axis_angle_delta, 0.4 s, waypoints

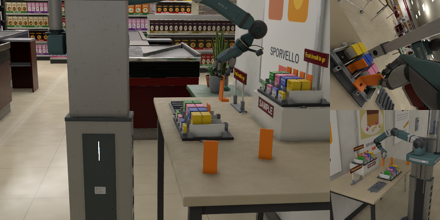R -40 -509 1065, 31 10 -95, -18 98 4, 2, tips 15 37 125, 21 54 126, 4 54 126. Base. Camera -1780 -259 1348, 97 -1 -24, 0 -100 1

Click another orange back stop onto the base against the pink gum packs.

position: -0.2 0.0 0.0; rotation: 0.23 -0.89 0.40 0.1; gripper: 0.0; thumb: 0.1 0.7 -0.2; index: -0.1 -0.3 -0.1; middle: 0.0 -0.2 0.0
base: 2.6 0.0 -0.6
